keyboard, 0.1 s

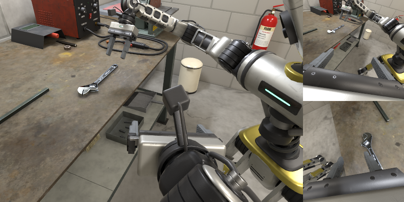R -120 357 804, -26 77 -58, -89 5 46, 60. L 48 266 282, -4 41 91, 100 3 3, 110. Camera 502, 4 59 81, 100 -7 0

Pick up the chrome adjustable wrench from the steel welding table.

R> a18 f15 w3 i3 q2
